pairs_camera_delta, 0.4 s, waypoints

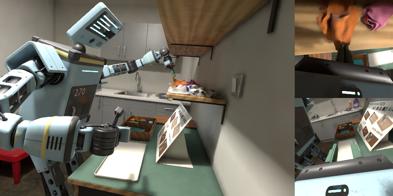R -110 129 673, 8 3 100, 99 9 -8, 39. L 217 -185 1312, 35 93 -7, -43 10 -90, 2. Base. Camera 1259, 9 -98 -15

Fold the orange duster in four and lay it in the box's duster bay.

R: position x=+0 y=+0 z=+0 | L: position x=-60 y=-23 z=+30 rotation rx=+2.5 ry=-7.4 rz=+3.2 grip=+3 | base forward=+0 left=+0 turn_left=+0.0
